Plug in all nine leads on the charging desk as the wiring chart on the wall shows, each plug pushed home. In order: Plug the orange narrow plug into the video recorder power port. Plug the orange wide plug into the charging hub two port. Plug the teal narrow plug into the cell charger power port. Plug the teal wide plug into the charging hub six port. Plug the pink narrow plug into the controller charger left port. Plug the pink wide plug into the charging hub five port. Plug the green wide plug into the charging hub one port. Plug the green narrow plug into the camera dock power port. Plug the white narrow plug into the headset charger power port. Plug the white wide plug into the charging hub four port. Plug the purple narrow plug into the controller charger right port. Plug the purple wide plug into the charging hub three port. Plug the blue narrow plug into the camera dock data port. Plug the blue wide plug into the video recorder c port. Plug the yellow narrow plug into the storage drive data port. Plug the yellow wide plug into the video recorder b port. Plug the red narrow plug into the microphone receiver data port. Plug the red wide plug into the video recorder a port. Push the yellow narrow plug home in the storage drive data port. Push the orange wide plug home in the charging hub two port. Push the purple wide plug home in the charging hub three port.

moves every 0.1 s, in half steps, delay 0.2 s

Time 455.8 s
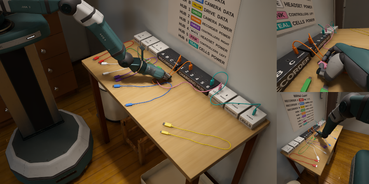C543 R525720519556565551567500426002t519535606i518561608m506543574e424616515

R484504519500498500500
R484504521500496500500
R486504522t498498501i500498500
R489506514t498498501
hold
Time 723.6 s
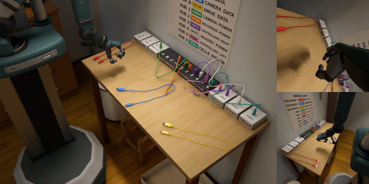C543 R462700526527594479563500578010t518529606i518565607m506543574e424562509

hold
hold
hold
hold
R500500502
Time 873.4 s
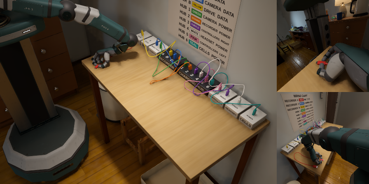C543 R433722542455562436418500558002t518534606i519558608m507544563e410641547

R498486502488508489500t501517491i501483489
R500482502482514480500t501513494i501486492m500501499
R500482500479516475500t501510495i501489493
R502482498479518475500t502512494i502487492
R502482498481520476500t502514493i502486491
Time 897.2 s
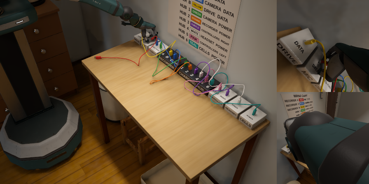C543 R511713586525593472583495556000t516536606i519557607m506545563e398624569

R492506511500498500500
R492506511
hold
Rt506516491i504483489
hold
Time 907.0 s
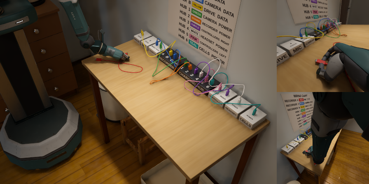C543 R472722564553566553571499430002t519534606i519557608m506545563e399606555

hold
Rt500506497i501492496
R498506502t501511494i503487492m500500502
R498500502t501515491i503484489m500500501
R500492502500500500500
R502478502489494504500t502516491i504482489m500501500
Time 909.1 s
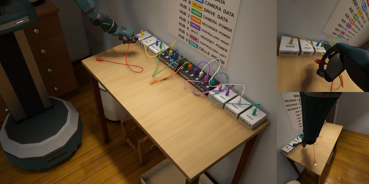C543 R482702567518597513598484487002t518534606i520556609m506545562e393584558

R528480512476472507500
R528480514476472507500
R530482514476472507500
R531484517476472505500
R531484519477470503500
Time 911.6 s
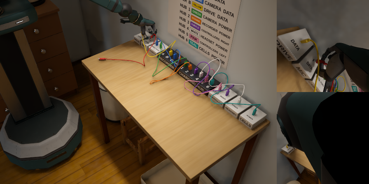C543 R511708584531590471581491558002t519533607i521556609m506545562e399616568

R498508502t499508496i499491495
R495506503
R495504505500500500500
R495502505t501509496i502490495
R495502505t501510495i502488493
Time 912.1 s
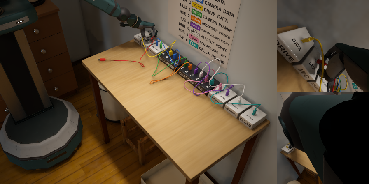C543 R511710584533590472582487556002t517534606i518556609m506545562e399616568

R495504505500498500500t502512494i503487492
R495504505t502513493i501485491
Rt503515492i499484489
Ri503483489
hold
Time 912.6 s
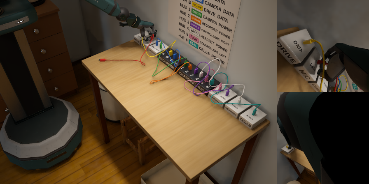C543 R510710585534590472581487557002t516534606i518556609m506545562e399615569

hold
R497504504
R497506505
R496508507
R494508509
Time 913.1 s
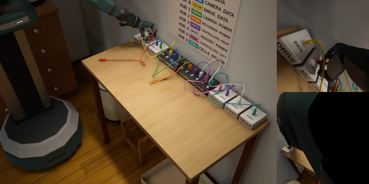C543 R510710585534590472581487557002t515534606i518556609m506545562e399615569

R492510509500498502500
R492510509
R494510507
R494510507
hold
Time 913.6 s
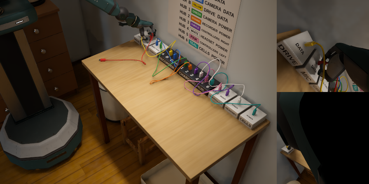C543 R509710586534590473581487558002t515534606i518557610m506545562e398615569

hold
hold
R493510505
hold
R493514505
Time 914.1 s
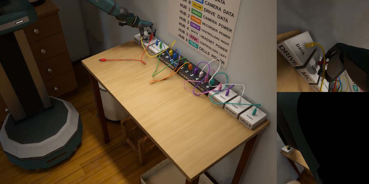C543 R509710587534590473581487558002t515534606i518557610m506545562e398614569

R493518503
R491520502
R492524500
R492526500
R492528500
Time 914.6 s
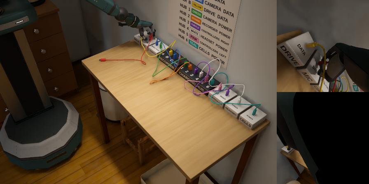C543 R509710587535590473581486558002t515534606i518557610m506545562e398615570

R494524501
hold
hold
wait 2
R496510501
R498502502
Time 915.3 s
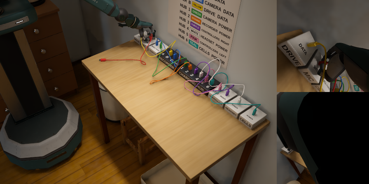C543 R509711587534590473581487558002t516534606i518557610m506546561e398616570

R500500502
hold
hold
R497500504t503513493i503485489m500499502
R495498505t502505498i501495494m500499505
R492494511500498500500t501495500i499508497m500498510
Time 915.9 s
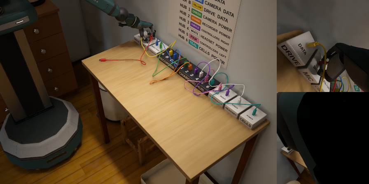C543 R509711587534590473581488558002t516534606i518557610m506545562e398615570

R489486516t501491500i498512498m500500508
R490474516500498500500t501489501i499512499m500500510
R494460511500498500500t500493500i499506500
R494444507t500498500m500500503
R497438505
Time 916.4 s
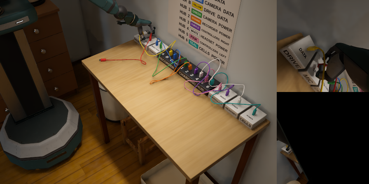C543 R507707590534590473580487559016t517525606i517569607m506544573e398608571

R497458504
hold
hold
hold
hold
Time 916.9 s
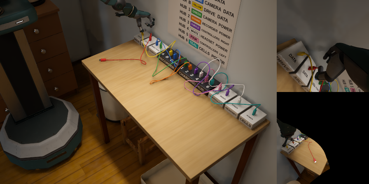C543 R506697591534590473579487559017t517525606i517569607m506544575e397601571

R473478480496498499500
R445462462492498498500t500503499i500497499m500500498
R427468450492498498500t500502500i500499500m500500499
R421490449492498500500t501505499i501496499m500500498
R416506460490496500500t500499501i500501501m500500501
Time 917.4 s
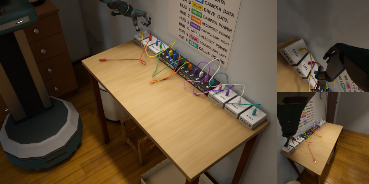C543 R497692584536589470579489561014t517526606i517568607m506544573e393587569

R411514475490494500500t500501500i500498500m500499500
R407516497489490502500t500498501i500501501m500500501
R408518518489486502500t500499500
R411518533492484500500
R412516541492482500500
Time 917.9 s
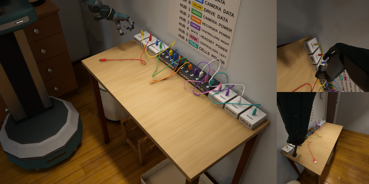C543 R474695581539586466573494568013t517527606i518567608m506543574e388575568

R413516543492480500500
R415518544492480500500
R415516544492480498500
R420514541492480498500
R448510526
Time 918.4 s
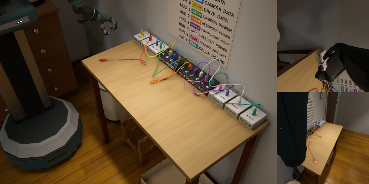C543 R451699592546582467560499580014t517526606i518568608m506544574e383571576

hold
hold
hold
R500500502500500500500
hold
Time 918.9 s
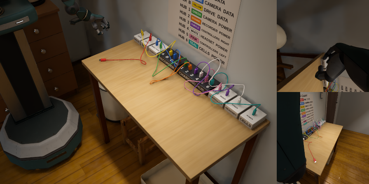C543 R444700595548582468556500583014t517526606i518568608m506544574e382570578

hold
R500500502
hold
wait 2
B503500500
B511500500
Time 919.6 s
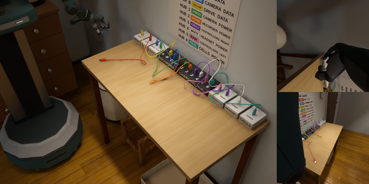C543 R444700595548582468556500583014t517526606i518568608m506544574e382570578

B523500500
B535500500
B546500500
B555500500
B561500501
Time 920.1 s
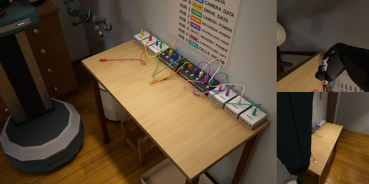C543 R450700586548582468556500583014t517526606i518568608m506544574e390570567

B565500501
B566500500
B565500500
B561500500
B554500500
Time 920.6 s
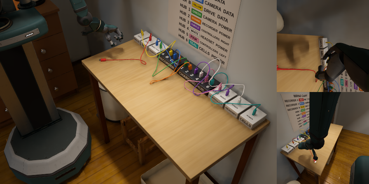C543 R469700558548582468556500583014t517526606i518568608m506544574e409570538

B546500500
B536500500
B525500500
B513500500
hold
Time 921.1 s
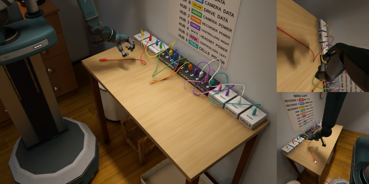C543 R483700537548582468556500583014t517526606i518568608m506544574e421570519

hold
hold
hold
hold
hold
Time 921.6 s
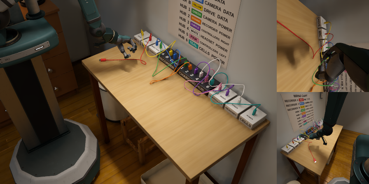C543 R484700536548582468556500583014t517526606i518568608m506544574e422570519

R457504518500494500500
R417510534500486500500
R400510540500482500500
R401510543500482500500
R401512543500480500500
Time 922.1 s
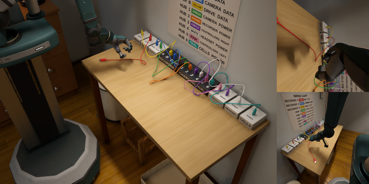C543 R472702540550582471550500587014t517526606i518568608m506544574e419569524

R401514543500480500500
R403516543500478502500
R410522538500480502500
R437532528500486500500
R468538516502492500500
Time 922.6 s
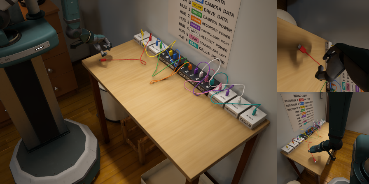C543 R447705551554582481533500594014t517526606i518568608m506544574e414572536

R488528508
hold
hold
hold
hold
